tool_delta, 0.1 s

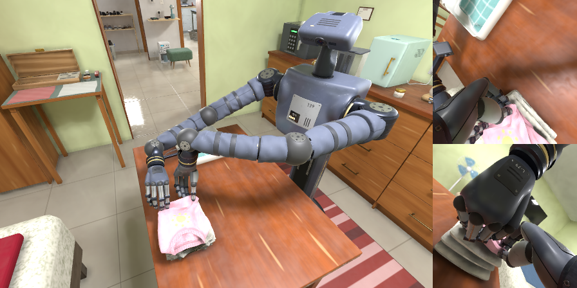R -177 592 448, 9 79 -60, 31 -60 -74, 1, tips 16 38 125, 23 54 126, 6 53 128, -12 47 121, -28 49 109. L -86 592 484, 9 79 -60, 31 -60 -74, 0, tips 16 -35 125, 21 -51 126, 1 -50 125, -13 -47 121, -28 -49 109. Base. Camera 679, 0 60 80, 100 0 0

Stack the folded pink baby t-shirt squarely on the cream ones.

R500500500500500500499t504537480i496477489m499484491r500500500l500500500 L501499499500501499499t505461480i498523489m504511495r500500500l500500500 B500500500
